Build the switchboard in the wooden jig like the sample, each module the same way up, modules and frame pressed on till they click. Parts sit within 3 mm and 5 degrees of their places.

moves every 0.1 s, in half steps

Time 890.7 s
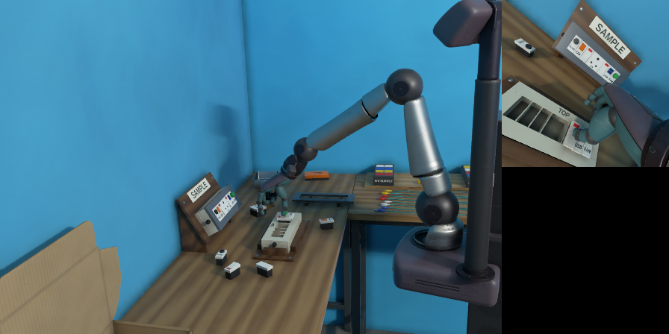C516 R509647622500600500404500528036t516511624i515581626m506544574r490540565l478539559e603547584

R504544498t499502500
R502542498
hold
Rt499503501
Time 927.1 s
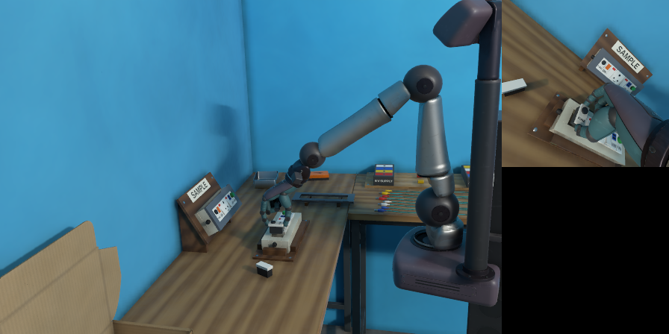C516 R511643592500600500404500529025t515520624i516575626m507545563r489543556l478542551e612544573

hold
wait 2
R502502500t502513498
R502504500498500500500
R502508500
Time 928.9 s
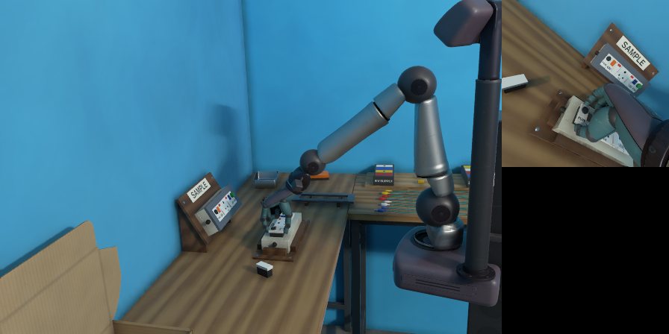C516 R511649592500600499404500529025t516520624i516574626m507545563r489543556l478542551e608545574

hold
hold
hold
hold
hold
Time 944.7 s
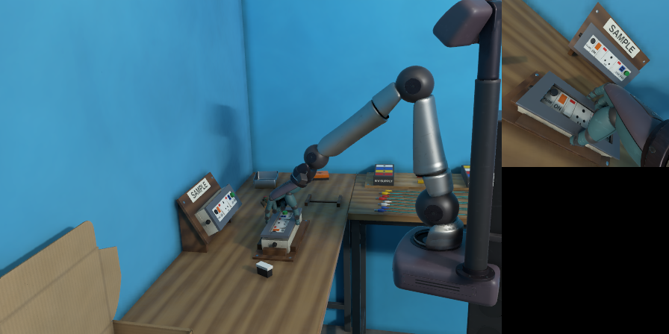C516 R516650611500600501404500527056t515498625i515594626m507545562r489542556l478542551e609545580

R504512500
R504512500
hold
Rt499514501i501486501r500501499
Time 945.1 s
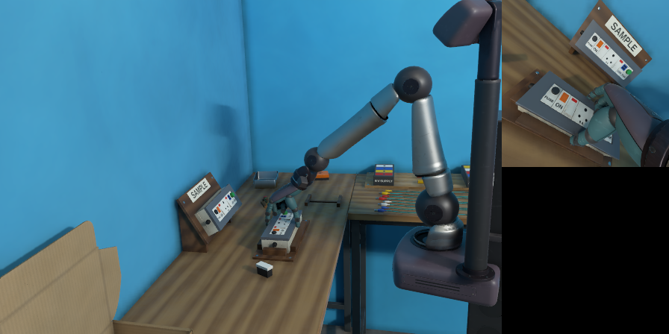C516 R516652611500600501404500527056t515498625i515594626m507545562r490542556l478542551e608545580

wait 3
Rt500507501i501493501
R502496500t500499500i500499500
R502490500t500498500i500502500
R502482500t500499500i499500500
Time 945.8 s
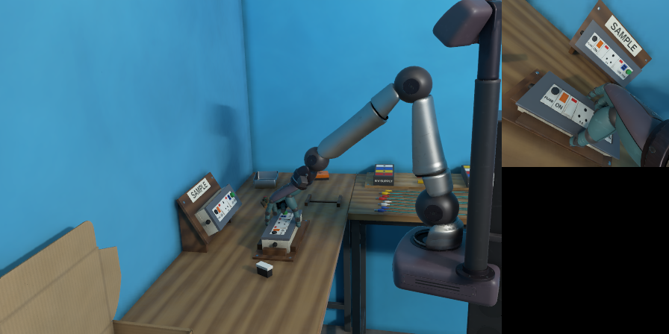C516 R517652611501600501404500527059t515496625i515596626m507545562r490543556l478542551e608545580

R500472502i500501500
R500464502t500504500i500495500m500499512r500497511l501497509
R500468502498500500500t500510500i500489500
R502476500t500510500i500489500
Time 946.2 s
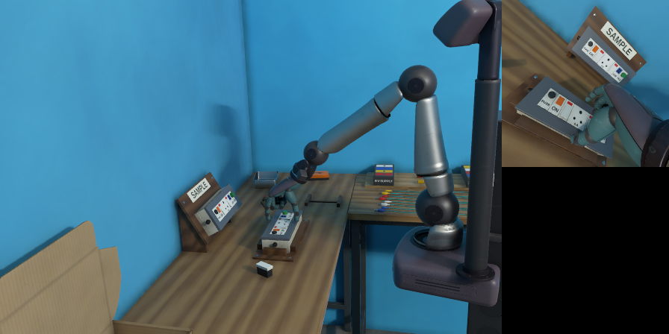C516 R516647611501600501404500527048t515503625i515589626m507544573r490540565l479539559e610544579

Rt500509500i500490500
R502496500t500509500i500496500
R502502500t500502500i500496500
R502506500500502502500t500501500
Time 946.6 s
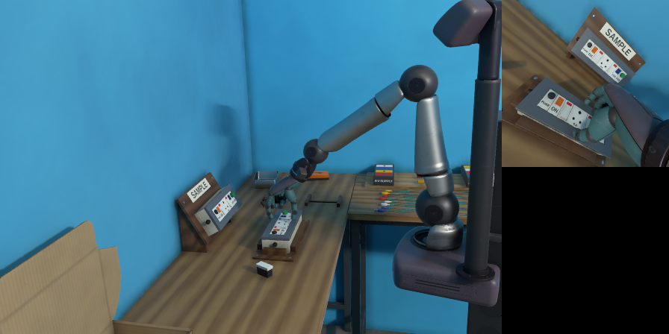C516 R516646611501600500404501527037t515511625i515582626m507544574r490540566l479539560e611544578

R502510500t500501500
R502514500
R502518500500500500500
R502520500t500500499i500498500
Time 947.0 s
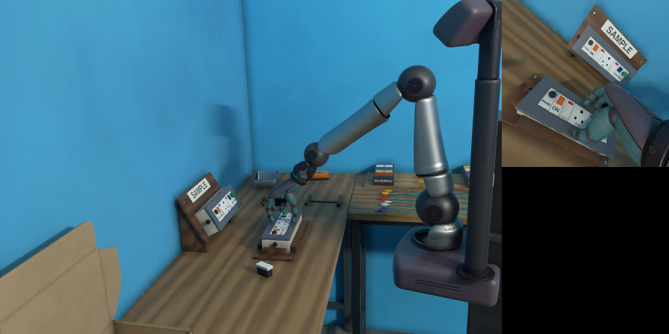C516 R516648611500600500404500528036t515511625i515580626m507544574r490540566l479539560e610545579

R502518500t501506499i501492499m500500498r500500498l500500499
R504524500t501512498i501487498m500500497r500500497l501500497
R504528500t501516499i501485498
R504532498i501487499m500500497r500500497l501501497
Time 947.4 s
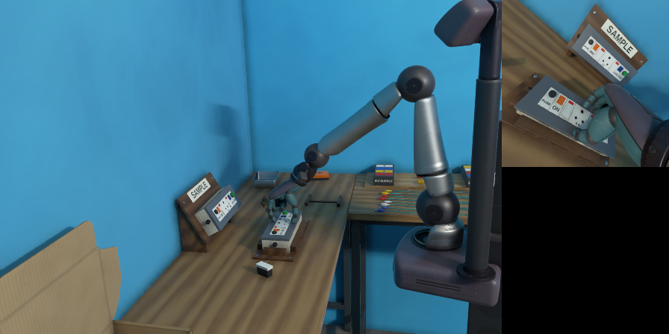C516 R516649611500600500404500528030t516512624i516570624m507544571r490540564l479539557e609545580

R502532500t500513499i500497500m500500497r500500497l501501497
Rt500510500i500503501m500500497
Rt500508500i500506501m500500497r500500497l500500498
Rt500507500i500507501m500500497r500501498l500501498
R502532498t499506500i499508501l500501499
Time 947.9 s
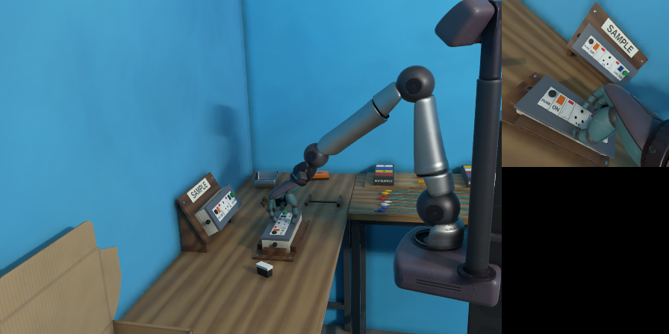C516 R516649611500600500404500528030t516512624i516569624m507544567r490540560l479540554e608545580

Rt499505500m500500501r500501500l500500501
Rt499504500i499509501m500500503r500501502
Rl500499502e495504526
Rm500500503r500500503l500500502e500504536
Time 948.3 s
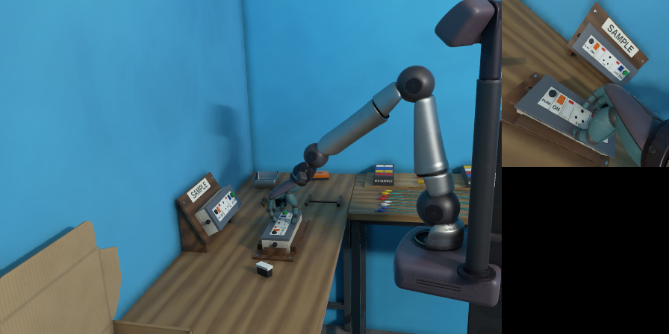C516 R516649611501600500404501528030t516512624i516569623m507544569r490541561l478540555e608545580

Rt499503501e501506540
Ri499509502l501500502e501506540
Rm500500501e501506540
Rr500500501e503508543
